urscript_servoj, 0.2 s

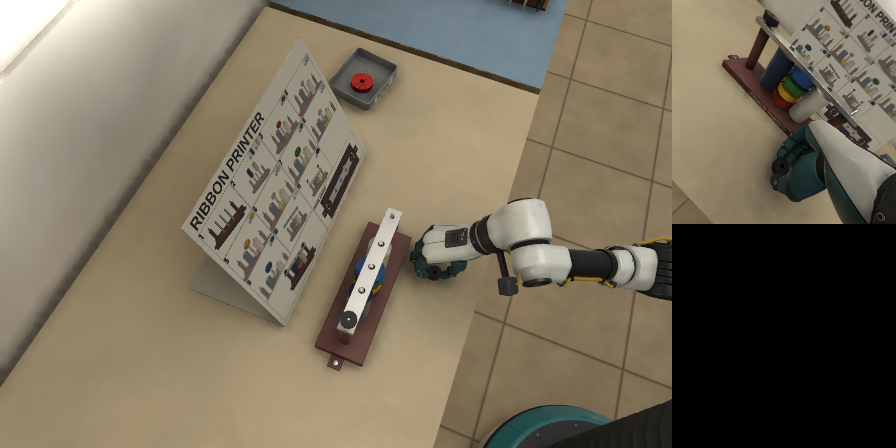R joints 11 33 111 25 -79 18, 491 -378 16, 0 0 -100, 99 -11 0, 22, tips 15 26 124, 21 63 125, 4 62 126, -12 60 122, -28 62 109. Torso joints 300. Base. Camera 705 56 977, -2 -48 -88, -100 -3 5
servoj([0.1953, 0.5807, 1.9393, 0.4384, -1.3793, 0.3073])
rq_move(197)
set_thumb([0.015, 0.026, 0.124])
set_index([0.021, 0.063, 0.125])
set_middle([0.004, 0.062, 0.126])
set_ring([-0.012, 0.060, 0.122])
set_little([-0.028, 0.062, 0.109])
set_torso([0.300])
set_base([0.000, 0.000, 0.0000])

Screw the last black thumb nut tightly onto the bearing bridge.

servoj([0.1962, 0.5838, 1.9414, 0.4413, -1.3817, 0.3092])
rq_move(243)
set_thumb([0.017, 0.042, 0.120])
set_index([0.021, 0.056, 0.123])
set_middle([0.004, 0.061, 0.124])
set_ring([-0.012, 0.058, 0.122])
set_little([-0.028, 0.060, 0.109])
set_base([0.000, 0.000, 0.0002])
